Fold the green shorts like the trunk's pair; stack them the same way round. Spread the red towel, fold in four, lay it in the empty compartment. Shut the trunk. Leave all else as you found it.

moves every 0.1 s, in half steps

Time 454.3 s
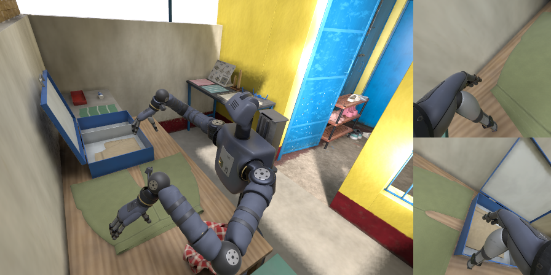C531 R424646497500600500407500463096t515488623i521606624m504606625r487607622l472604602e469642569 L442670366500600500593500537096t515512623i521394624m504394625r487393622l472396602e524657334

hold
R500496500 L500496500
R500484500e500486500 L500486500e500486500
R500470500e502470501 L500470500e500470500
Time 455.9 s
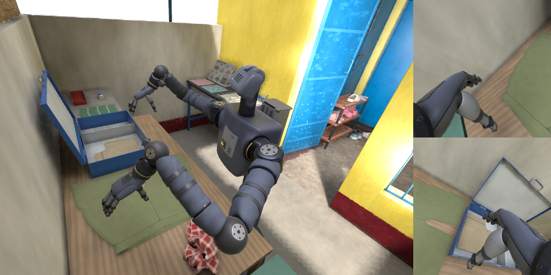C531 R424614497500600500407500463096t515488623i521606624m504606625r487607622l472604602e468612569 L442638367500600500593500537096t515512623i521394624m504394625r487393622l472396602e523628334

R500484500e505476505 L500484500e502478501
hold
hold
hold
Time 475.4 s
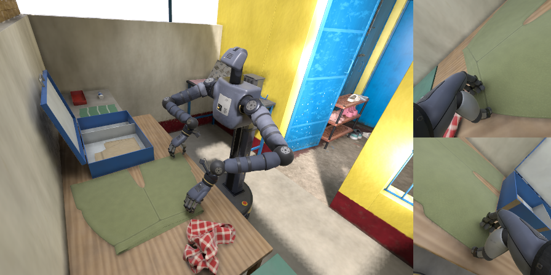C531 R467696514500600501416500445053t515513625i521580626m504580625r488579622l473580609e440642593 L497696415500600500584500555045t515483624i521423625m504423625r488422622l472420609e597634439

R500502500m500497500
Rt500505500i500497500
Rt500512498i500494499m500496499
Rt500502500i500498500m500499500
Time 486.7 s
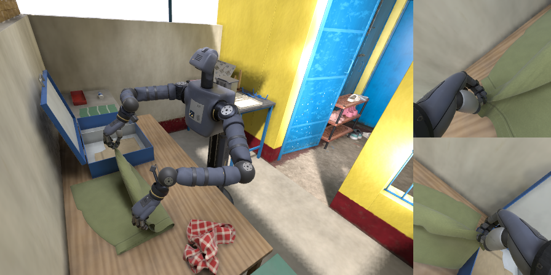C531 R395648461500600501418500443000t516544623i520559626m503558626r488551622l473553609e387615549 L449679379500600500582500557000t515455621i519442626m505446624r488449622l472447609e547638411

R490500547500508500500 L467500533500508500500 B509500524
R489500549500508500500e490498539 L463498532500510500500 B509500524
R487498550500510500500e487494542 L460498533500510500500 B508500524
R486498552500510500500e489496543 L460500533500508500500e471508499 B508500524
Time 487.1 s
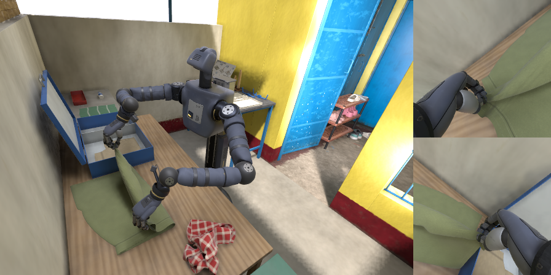C531 R395648460500600500418500442000t516544623i520559626m503558626r488551622l473553609e381614546 L449679378500600500582500557000t515454621i519442626m505446624r488449622l472447609e547639411

R486500552502510501500e489502543 L462502535500510500500 B509500523
R487498550502510501500e489498543 L460496533498510501500 B509500522
R487502550502508499500 L460502533500510500500 B508500522
R488498546500508500500 L461498531500508500500 B508500521
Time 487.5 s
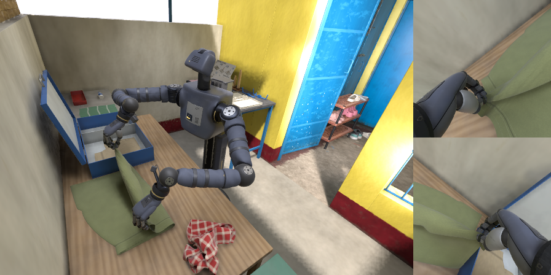C531 R395648460500600501418500442000t516544623i520559626m503558626r488551622l473553609e375615544 L449679379500600500582500557000t515455621i519442626m505446624r488449622l472447609e547641410

R488498544500508500500 L463498530500508500500 B507500519
R486500544500508500500 L466500528500508500500 B507500518
R487500542500508500500 L466500526500508500500 B506500517
R490498537502508501500 L469498523500508500500 B505500515
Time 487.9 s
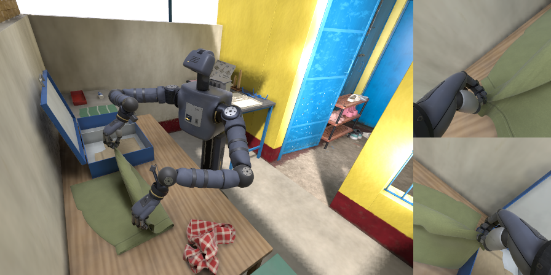C531 R394648461500600500418500443000t516544623i520559626m503558626r488551622l473553609e371615542 L448679379500600500582500557000t515455621i519442626m505446624r488449622l472447609e546642410

R491498533502506501500 L470498521500506500500 B504500512
R490498530500506500500 L472498520499506502500 B504500510
R489500526500506500500 L476500519 B504500508
R492500521500504500500 L480500513500504500500 B503500506
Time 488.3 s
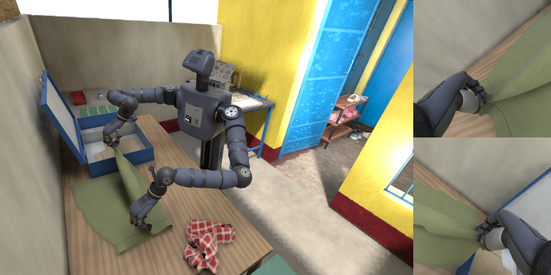C531 R393648463500600500417500444000t516544623i520559626m503558626r488551622l473553609e369615542 L446679380500600500583500556000t515455621i519442626m505446624r488449622l472447609e544643410

R494500515500504500500 L483500510 B501500504
R495498513 L488500507500502500500
R495498511500502500500 L490500506500502500500
R496498509 L491498504500502500500
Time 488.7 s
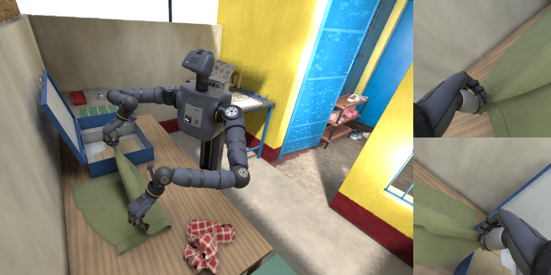C531 R393648464500600500417500445000t516544623i520559626m503558626r488551622l473553609e368615543 L444679381500600500583500555000t515455621i519442626m505446624r488449622l472447609e542644410

hold
hold
R500500500 L500500500
hold
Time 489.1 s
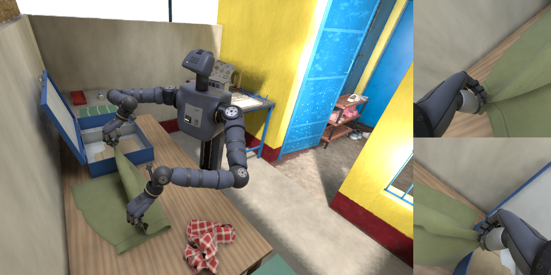C531 R392648465500600500416500445000t516544623i520559626m503558626r488551622l473553609e368615544 L443679381500600500584500554000t515455621i519442626m505446624r488449622l472447609e541644410

L502500501
R500500500
hold
hold
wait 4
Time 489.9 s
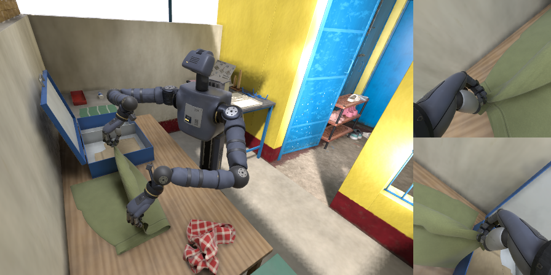C531 R392648465500600500416500445000t516544623i520559626m503558626r488551622l473553609e368615544 L443679381500600500584500554000t515455621i519442626m505446624r488449622l472447609e541644410

R485510488503500503500 L497502497501500498500
R470522473505500503500 L495502495501500496500
R460530465505500503500 L492504492503500497500
R452534461505500503500 L490506491503500497500
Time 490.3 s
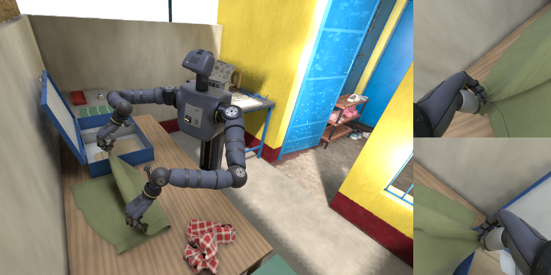C531 R385653459498600504416500445000t516544623i520559626m503558626r488551622l473553609e369617542 L442680380502600502584497554000t515455621i519442626m505446624r488449622l472447609e539643410

R451538458505500503500 L490508491503500497500
R451542458505500503500 L490508489501500496500
R451542458505500505500 L488510491501500496500
R452544461505500505500e508510471 L488510491501500496500
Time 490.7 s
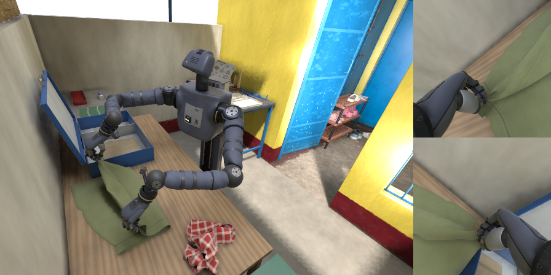C531 R374662450495599509416501445000t516544623i520558626m503558626r488551622l473553609e370621536 L440682378505600504584494554000t515455621i519442626m505446624r488449622l472447609e535643410

R459544467505500505500e507508475 L490512491503500497500
R464542472505500505500 L490512491503500497500
R469544477503500503500 L490512491501500496500
R470546480 L489512493501500496500
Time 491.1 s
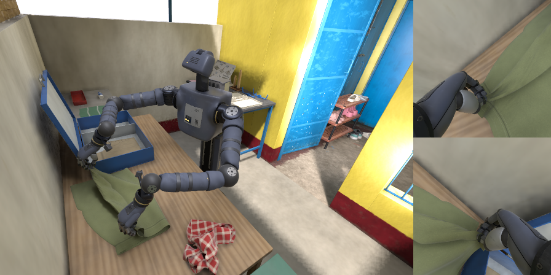C531 R367672444493599512416501445000t516544623i520558626m503558626r488551622l473553609e372623531 L437685376508600505584490554000t515455621i519442626m505446624r488449622l472447609e531643410

R471550484501500502500 L489516493503500497500
R473550485 L487520493503500497500
R475550485 L487522493501500496500
R477550486 L489520493501500496500
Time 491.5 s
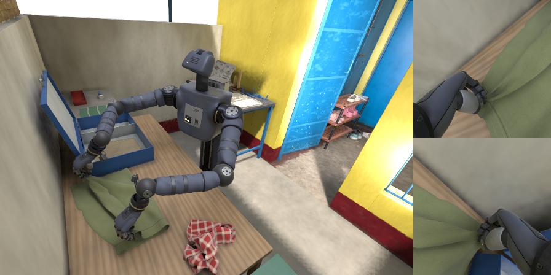C531 R361683441492599513416500445000t516544623i520558626m503558626r488551622l473553609e373628528 L435689374511599507583487554000t515455621i519442626m505446624r488449622l472447609e526643411

R480546489501500502500e508514486 L489518493501500496500
R484542492e508512486 L489518493503500497500
R486534492e507512489 L491514496503500497500
R491526496e504508491 L495510497501500496500
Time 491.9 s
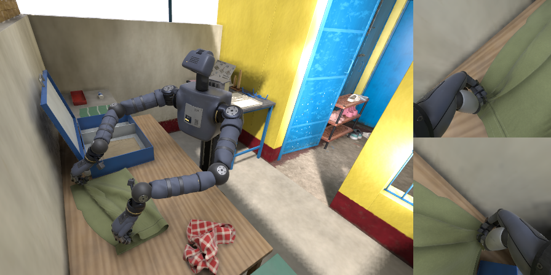C531 R357692438491599514416500445000t516544623i520558626m503558626r488551622l473553609e375631526 L433693373514599509583483553000t515454621i519442626m505446624r488449622l472447609e521643412

R496514499502500501500e503504495 L496506499
hold
L500500500500500500500
hold
hold
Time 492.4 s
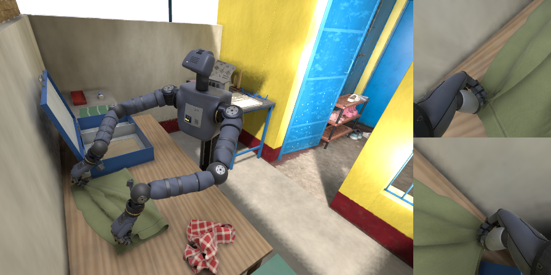C531 R357693438491598515416500445000t516544623i520558626m503558626r488551622l473553609e375632525 L433694373515598509583483554000t515454621i519442626m505446624r488449622l472447609e519643413

hold
R501498498
hold
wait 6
R498502499 L495502497499500502500
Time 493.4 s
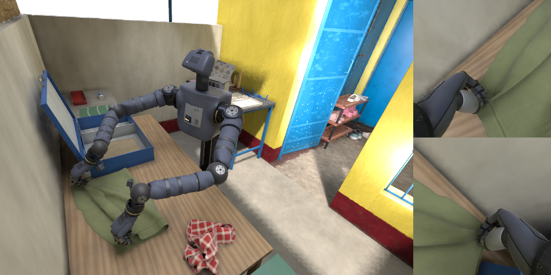C531 R357693438491598515416500445000t516544623i520558626m503558626r488551622l473553609e376632525 L433694373515599509583483554000t515454621i519442626m505446624r488449622l472447609e519643413

L487504495499500504500
R497504497 L485504494497500503500
R495504497 L485502494497500503500
Rt501519491i500484494m501491496r500501500l500501500 L489502493t502484493i501515494m500504498r500499500l500498500
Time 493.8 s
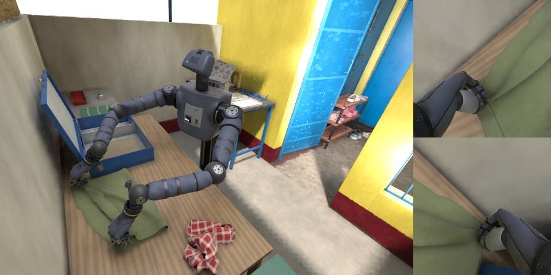C531 R356693438491598515416500445000t516544623i520558626m503558626r488551622l473553609e376632524 L430694371512599508583486554000t515455621i519442626m505446624r488449622l472447609e517643414

R497500497t500503498i501494497m501497498r500506500l500506500 L493500496t501500500i501505498m499498500r500494500l500494500
Rt499492501i501500499m501500499r500507500l499508500 L494500498t499510503i501499500m499495501r500493499l499492500
R496498499t498490502i501502500m501502500r500507499l499508500 L495500497t498513503i500498500m500495501r500493499l500494500
R496498499t498489502i501505500m501504500r500507500l500506500 L497500497t499516502i500495499m500493500r500493500l500493500
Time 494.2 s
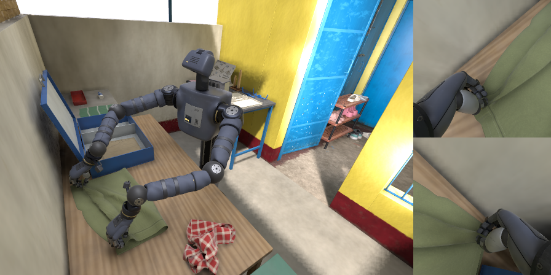C531 R356693437491598515416500445006t516537624i521558625m504559625r488557622l472560609e376632524 L428695371512599508583486554006t515462624i521441626m504441625r488442621l472440609e515643414

R497500497t499492501m500505500r500506500l501505500 L497498497t500507501i500497500m500497500l501496500
R497500497i500504500m500504500r500505500l501504500 Lt500506500i500495500m500495500r500494500l500494500
R497500497i500503500m500503500r500504500l500503500 L497500497i500496500r500495500l500495500
R497500497t500497500i500504500m500503500r500504500l500504500 L495500497t500505500i500494500m500495500r500494500l500494500
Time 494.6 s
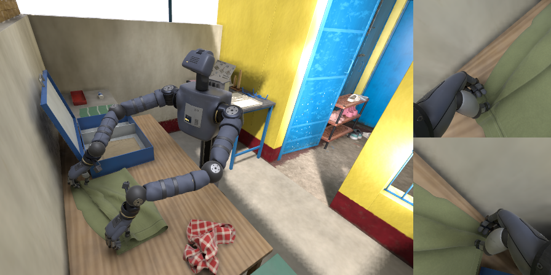C531 R355693437491598515416500445019t515530625i521564625m504564625r488564622l473566609e376632523 L428694370512599508583486554021t515471624i521436625m504435625r488435621l472433609e514642414

R497498497 L493500496t500503500
R493498496498500501500 L491498496497500503500
R491498496497500505500 L487498493496500507500m500499500
R489498495497500505500 L485498488496500507500
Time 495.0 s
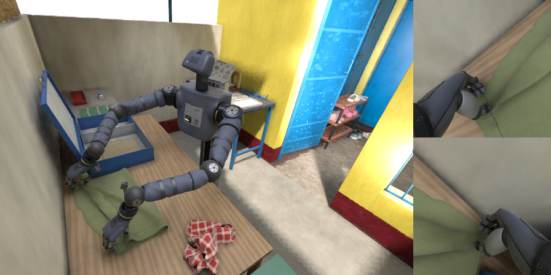C531 R353693436489598514416498445024t514527625i521567625m504566625r488567622l473569609e376632523 L425694369509599506583489554027t515474624i521432625m504432625r488431622l473429609e512642415

R487498493497500505500 L479498486494500507500
R488498491497500505500 L477498486494500509500
R490496491497500505500 L478498488494500509500
R494494492497500505500 L484496490496500509500
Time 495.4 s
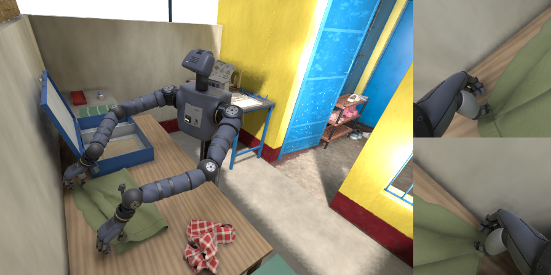C531 R350693434485598511416494445024t514527625i521567625m504566625r488567622l473569609e377632522 L421694365504600502584496554028t515474624i521431625m504432625r488431622l473429609e509642416

R498492493497500503500 L489492493496500507500
R501482496 L495484497
R505470497499500502500 L498474499498500501500
R511456499 L500460500
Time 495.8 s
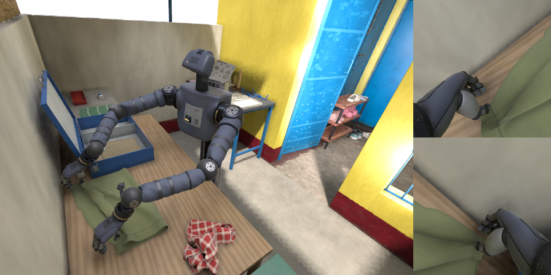C531 R350689433483598510417492446024t514527625i521567625m504566625r488567622l473569609e377631522 L419691364500600500584500554028t515474624i521431625m504432625r488431622l473429609e509641416

R515448500 L502452501
R515448500e494474500 L502452501
R513458499e496478501 L502460501
R506476500e498488499 L500478500
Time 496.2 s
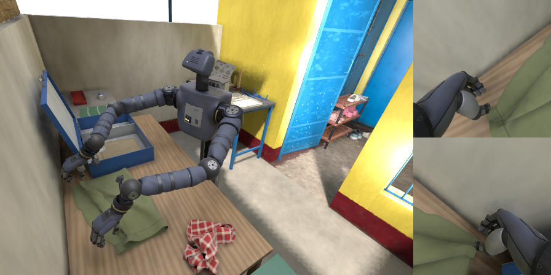C531 R353678432483598510417491446024t514527625i521567625m504566625r488567622l473569609e375626522 L419681364500600500584500554028t515474624i521431625m504432625r488431622l473429609e510638414

Re500498500
hold
hold
hold
hold
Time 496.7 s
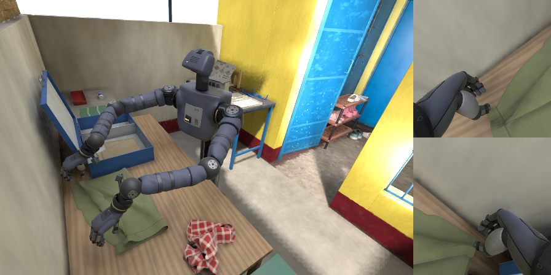C531 R354678432483598510417491446024t514527625i521567625m504566625r488567622l473569609e375626522 L419680364500600500584500554028t515474624i521431625m504432625r488431622l473429609e510637414

R502500501
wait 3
R515502504499494498500t501504499r500498500l500498500 L502500517499504502500t500497500i500501500m500501500r500502500l500502500
R530502506495486495500t501509498i500497499m500499499r500496500l500497500 L501500535499508502500t501492498i500504499m500502499r500504500l500504500
R537502508495484495500t501502500i499500500m499500500r500497500l500497500 L503502544499510502500t500497500i500501500m500501500
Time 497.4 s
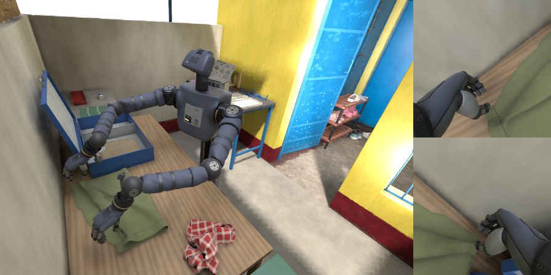C531 R357678433485598508419492442020t515531624i521566625m504566625r488565622l472567609e375627524 L419680368499600499586501552024t515471624i521433625m504433625r488433622l472431609e513639413

R541502509495484495500t501506499i500497500m500498500r500497500l500496500 L502502548499510502500t501491498i500505499m500503499r500504500l500504500e526512494
R544506507498482493500t500499501i500499501m500498501r500498500 L501506552499510502500t500501501i500502501m500502501
R544508505498482493500t500502500i500496500m500496500r500497500l500497500 L500508554499510502500t500499501i500504501m500504501r500504500l500504500
R546510506495482495500t499500501i500496500m500495500l500498500e493498517 L500508556500510500500t499500501i500503500m500504500
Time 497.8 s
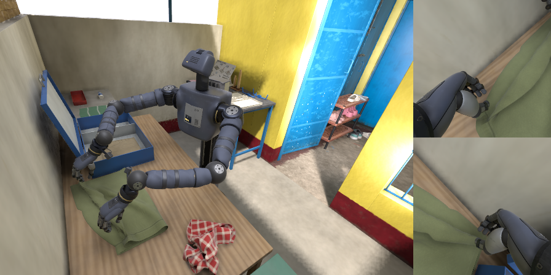C531 R365679434488599504426494433016t516533624i521564625m504564625r488562622l472564609e373628529 L419681378498600499589502546017t516467624i521436625m504435625r488437622l472435609e518642413

R546512508495484495500t500505498i500496499m500498499r500497500l500497500e495502519 L502508556500510500500t500497499m500502499r500504500l500504500
R544510507498484493500t501515495i500492498m500496499e497508518 L500510554501510502500t501487496i500508498m500504499l500502500
R544512507498484493500t500503500i500496500m500496500r500496500l500497500e498510516 L499510551499510502500t500496500i500504500m500504500r500504500l500503500
R540514506495482495500t499497502e496504515 L500512548499510502500t499500502i500503501
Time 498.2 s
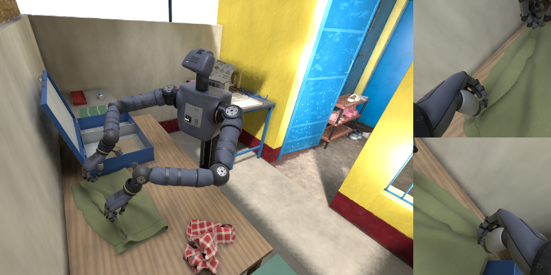C531 R376682436492600500436495423000t516543621i521556624m504558624r488558622l472560609e372629533 L419684391497600498592504538003t516460622i521443624m504440625r488441622l472439609e522646413

R534514505495482495500t499495503i500499501m500497501r500495500l500495500e498508516 L499512543499510502500t499502502i500502501m500504501r500505500l500505500
R528512503496484493500t500500501i500497500m500496500r500495500l500494500e498508514 L498512539499510502500t500498500i500504500m500504500r500505500l500505500
R524514502498486493500t500503500i500496500m500495500r500495500 L496512532499508502500t500495500i500506500m500505500r500505500l500505500
R518518501499490498500t500504500i500496500m500495500 L497516526m500505500l500504500
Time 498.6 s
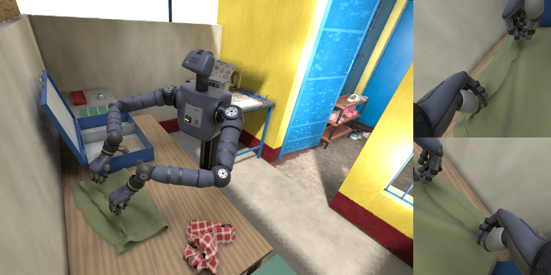C531 R383685436497600496445495416000t515539624i521554625m504554625r488552622l472554609e372630536 L419686399495600498595505532000t515460624i521446626m504445625r488447622l472445609e523649414

R516522500t500504500i500496500 L496520522502502501500t500498500i500502499m500501500r500502500
R516528500t501505498i500497499m500499499 L496524522t501489496i500508497m500504499
R515532500t502516494i499491497m501496498 L495526519t502478491i499513495m500506497
R511532499t502519493i499490496m501495498 L495528517t503476489i499514494m501507497
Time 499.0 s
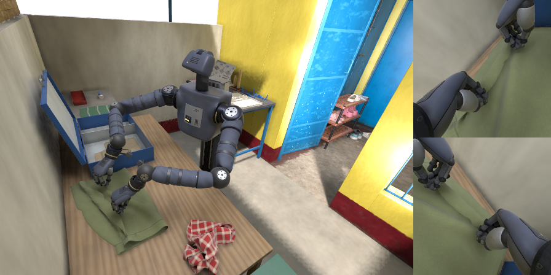C531 R386691436497600496447495415000t515543623i521552625m504550625r488551622l472553609e373634535 L418691404495600499595505531000t515456624i522448626m504449625r488449622l472447609e523652416

R511528499t501508497i499494498m500497499 L498526514t502487495i499510497m501503499
R509520498t501501500i500497499m500499500 L499518510t501498499i499504499m501500500
R507516498t500501499 L498512506t500501500i498503499m499500500
R502508494t502513495i499492497m500496499r500496500l500496500 Li499502499m499500500
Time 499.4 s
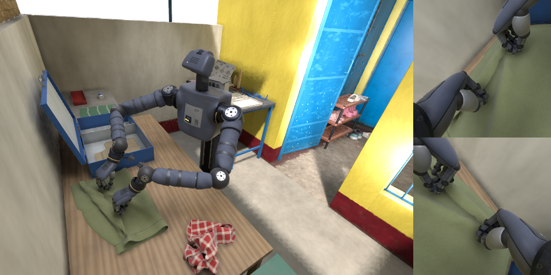C531 R388696436497600496447495415000t515543624i522552626m504550625r488551622l472553609e374637534 L417696406495600499595505531000t514457624i522449626m504449625r488449622l472447609e523654417

R498502493t503525488i498485493m500493496 L496502499498500501500t500497499m500501500
R494498490t504530485i498482492m501492496 L493500494
R493498488498500499500t505528485 L492500492499500502500t501497499
R491500485498500501500m501493496 L488498489i500499500
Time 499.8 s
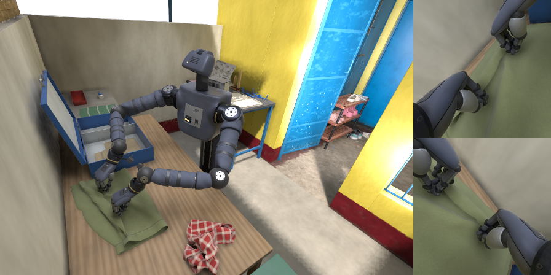C531 R387696434497600495447494415000t515547622i521553626m505549625r488547622l472549609e374637533 L416696405494600498595506531000t514459624i521451625m504450625r488449622l472447609e522654418

R488500484i499481491m500492495 L485500486499500502500t502490497i500504499m500502499r500504500l500504500
R484498483 L482500483t503478491i499510496m500505498
R482498483 L482500481499500502500t505468484i498516492m500508496l501503500
R480500480498500501500 L480498480t505470484i497517492
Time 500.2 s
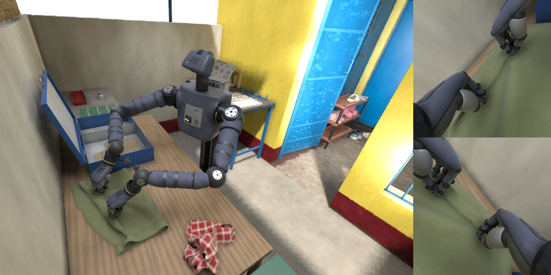C531 R384696430496600495447494415000t515547622i521553626m505549625r488547622l472549609e375637530 L412696402493600498595508531000t513454623i522451625m504450625r488453622l472451609e518653418

R480500480e503496488 L479500478499500502500t506471485i497518491m501508495
R478500480e502490486 L475500477499500504500
R476500479 L475500477
R475500479 L475500477
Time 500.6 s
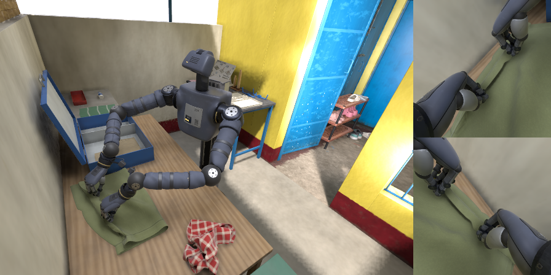C531 R379696426496600494447493416000t515547622i521553626m505549625r488547622l472549609e376636527 L407696397491600497595509531000t512452622i521451625m503449625r488453622l473451609e513652419

R475500479498500501500 L475498477498500501500
R475500479 L476500475497500503500
R476500479 L476500475
R476498479 L476498475
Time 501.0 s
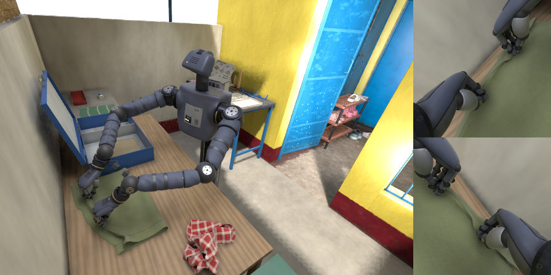C531 R373696421495600493447492416000t515547622i521553626m505549625r488547622l472549609e377636524 L401696391490599497595511530000t512452622i521451625m503449625r488453622l473451609e506649421

R476500481 L477498475499500502500
R476500481498500501500 L479500478
R480500482 L479500478499500504500
R479498484 L481500478
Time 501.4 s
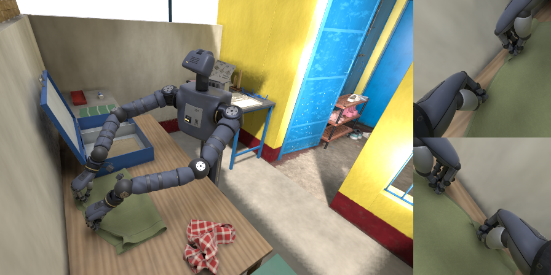C531 R368696417495600492447491416000t515547622i520553626m505549625r488547622l472549609e378636521 L397696386488599496595512530000t512452622i521451625m503449625r488453622l473451609e499646423

R481500487 L483500479
R483500487498500501500 L484498481499500502500
R486500490 L488500484
R491500494 L494500492498500501500
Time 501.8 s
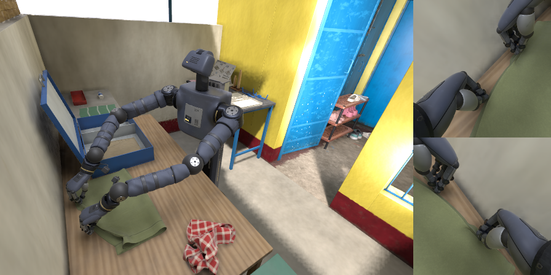C531 R365696414494599491447490416000t515547622i521553626m505549625r488547622l472549609e379636518 L393696382487599496594513530000t512451622i521451625m503449625r488453622l473451609e492642426

R499500498
hold
Lt505486494i499510496m502506498r500496500l500497500
Ll500496500
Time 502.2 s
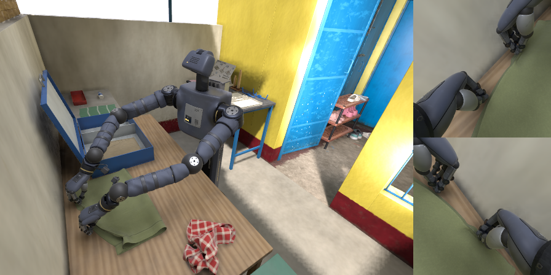C531 R364696413494599491447489416000t515547622i521553626m505549625r488547622l472549609e380636518 L393696382487599495594514530000t513452622i522450625m503449625r488452622l473451609e492642426

Lt504489496i498508497m501505498
Lt502496498i499504498m500503498
Lt501501499i499502499m499501499
Lt501502500i500501500
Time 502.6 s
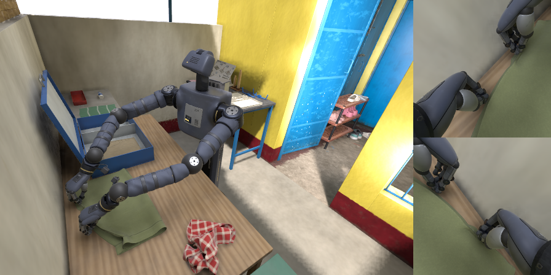C531 R364696414494599491447489416000t515547622i521553626m505549625r488547622l472549609e380636518 L393696382487599495594514530000t513455623i522449626m504449626r488449622l473447609e492642426

Lt501500500i500502500
Lt501498500
R500494500 L502492499501498498500t501500500i500501500m500500499r500499500l500499500
R500484500501498498500 L507480496501496498500t501501500i501496501m500499500
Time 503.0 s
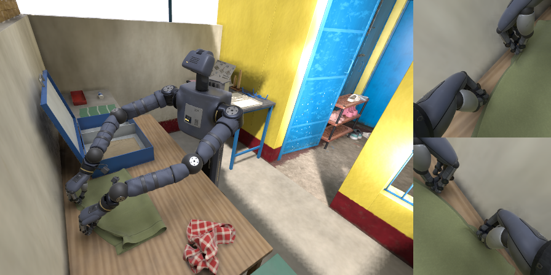C531 R364696414494599491447489416000t515547622i521553626m505549625r488547622l472549609e379636518 L393695382487599496594513531000t513456623i522449626m503449625r488449622l473447609e492642426

R500474500501496498500t504521489i499484492m500494496r500501500l500501500 L511470497501494498500t501508500i501492501m500494500r500494500l500495500
R502470499502496501500t502509496i500491496m500498498r500504500l500503500e494478500 L517466498503494497500t500505501i501495501m500497501r500498500l500498500e525488477
R504470499502496501500t501494501i501501499m499505500r500507500l500507500 L518464501503494497500t500508500i499495499m501494500r500494500l500494500
R504470501t500493502i501499500l501505500 L518464501501494496500t500503500i499499499m501498500r500498500l500497500
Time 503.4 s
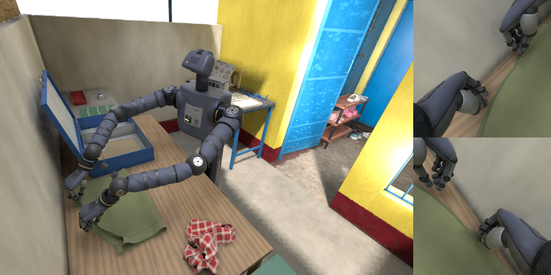C531 R365690413495600492450490414000t515546623i521554626m505551625r488551622l472552609e378632518 L396688381489599496593511535004t514462624i523443627m503444626r488445622l473443609e497640422

R502474501501496498500t500491502i500502500m499506501r500507500l500505500 L518468503501494496500t501505500i499497499m500496500r500495500l500495500
R502478499m499503501r500504500l500504500 L519472505501494496500i499498500
R504484499502492501500t500494500i500504499m500504500r500505500l500506500 L523480508503488497500t501504501i499497500m500496500r500496500l500496500
R507488498502488501500t500499500i500501500m500501500r500501500l500502500 L524486510502480499500t501501501m501498500
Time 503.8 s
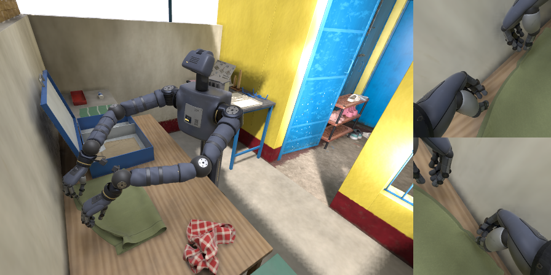C531 R365685413496600492453491412004t515537624i521556625m504557625r488557622l472559609e377630519 L401682382492600496591509541012t515467624i521440626m503440626r488440622l473438609e503639418

R507490498502486499500t500495500i500505500m500505500r500504500l500505500 L527488515502476499500t500503501i500497500m501497500r500497500l500496500
R507490498502484499500t500498500i500502500m500502500r500502500l500502500 L529488522502474499500t500501500i500499500m500499500r500499500l500499500
R509490498502484499500t500495500i500506500m500505500r500505500l500505500 L533488525503474497500t500503500i500496500m500497500r500496500l500496500
R509492496502484499500t500499500i500502500m500501500r500502500l500501500 L536490528503474497500t500500499i500499500m500499500r500499500l500500499
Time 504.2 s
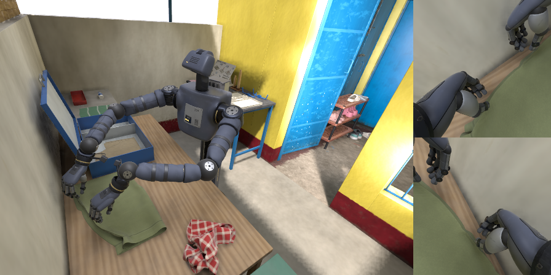C531 R367683413497600494463493407012t515533624i521560625m504560625r488561622l472563609e377628519 L407680387494600497581507558017t515469625i521437626m504437626r488437622l472435609e509642416

R512492495502484499500t500495500i500505500m500505500r500505500l500505500 L537492531503474497500t500504500i500496500m500496500r500496500l500496500
R514492495502484499500t500498500i500501500m500501500r500501500l500501500 L539492533503474497500t500501500i500499500m500499500r500499500l500499500
R514492495504486501500t500494500i500505500m500506500r500505500l500506500 L538492537502474499500t500505500i500495500m500495500r500495500l500495500e520506495
R511494497504486501500t500498500i500501500m500501500r500501500l500501500 L538492537502476499500t500501500i500499500m500499500r500499500l500499500e518506496
